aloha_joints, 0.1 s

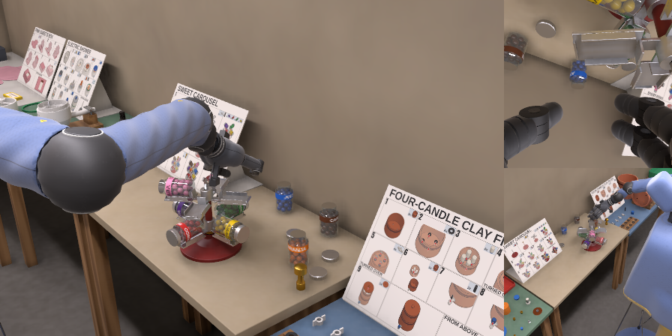R joints 91 76 -103 121 -30 -12 3, 777 -342 238, 64 42 -65, -54 84 1, 52, tips 0 -38 176, 15 37 178, -15 36 178. Torso joints 750. Base. Camera -5 -1582 899, 50 76 -41, 82 -57 -5
[1.597, 1.332, -1.796, 2.117, -0.527, -0.218, 0.058, 0.34, 0.000, -0.038, 0.176, 0.015, 0.037, 0.178, -0.015, 0.036, 0.178, 0.750, 0.000, 0.000, 0.000]

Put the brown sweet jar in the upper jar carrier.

[1.658, 1.201, -1.783, 1.960, -0.766, -0.155, 0.156, 0.34, 0.000, -0.038, 0.176, 0.015, 0.037, 0.178, -0.015, 0.037, 0.178, 0.750, 0.000, 0.000, 0.001]
